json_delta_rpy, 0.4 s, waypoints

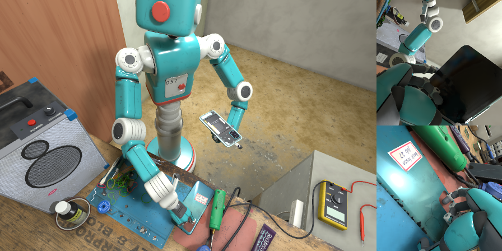R 504 -150 3, 2 -5 -100, 85 52 -1, 34, tips 10 1 73, 10 61 74, 4 29 49, -6 26 44, -14 26 40. L 328 83 99, 7 -1 100, -14 99 2, 49, tips 10 10 79, 14 -72 81, 4 -25 69, -7 -25 69, -17 -62 71. Camera 601 -220 651, -50 29 -81, 41 91 7

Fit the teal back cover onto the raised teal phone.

{"right": {"position": {"x": 0.5, "y": 0.0, "z": -1.6}, "grip": 0.13, "thumb": {"thumb_x": -0.3, "thumb_y": 7.7, "thumb_z": -0.6}, "index": {"index_x": 0.2, "index_y": -10.0, "index_z": -0.6}, "middle": {"middle_x": 0.0, "middle_y": 0.0, "middle_z": 0.3}, "ring": {"ring_x": 0.0, "ring_y": 0.0, "ring_z": 0.2}, "little": {"little_x": 0.8, "little_y": -0.5, "little_z": -0.4}}, "left": {"position": {"x": 0.1, "y": -0.1, "z": 0.4}, "grip": 0.53, "thumb": {"thumb_x": 0.0, "thumb_y": -2.2, "thumb_z": 0.5}, "index": {"index_x": -0.4, "index_y": 4.0, "index_z": 1.4}, "middle": {"middle_x": 0.1, "middle_y": -0.1, "middle_z": 0.1}, "ring": {"ring_x": 0.1, "ring_y": -0.9, "ring_z": 0.9}, "little": {"little_x": -0.2, "little_y": -0.5, "little_z": -0.5}}}
